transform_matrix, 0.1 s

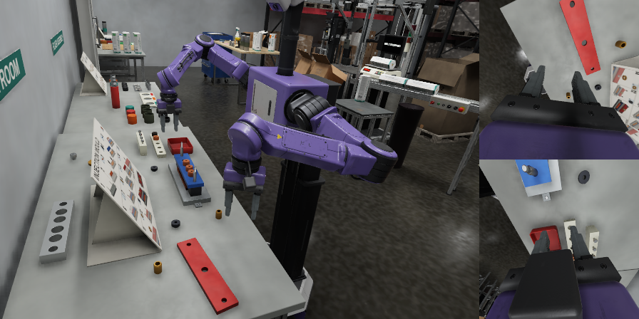R 456 -203 154, 0 1 -100, 100 0 0, 43. L 401 469 179, 1 0 -100, 88 -48 0, 54. Base. Camera 677 1049 635, -37 -82 -44, -92 37 8
right matrix: -0.003 1.000 0.000 0.456 1.000 0.003 0.010 -0.203 0.010 0.000 -1.000 0.154; gripper: 0.043
left matrix: 0.480 0.877 0.005 0.401 0.877 -0.480 0.000 0.469 0.003 0.004 -1.000 0.179; gripper: 0.054
base: 0.000 0.000 0.000

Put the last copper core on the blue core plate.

right matrix: -0.002 1.000 0.000 0.466 1.000 0.002 0.001 -0.278 0.001 0.000 -1.000 0.142
left matrix: 0.481 0.877 0.005 0.401 0.877 -0.481 0.001 0.470 0.003 0.004 -1.000 0.179
base: 0.000 0.000 -0.001
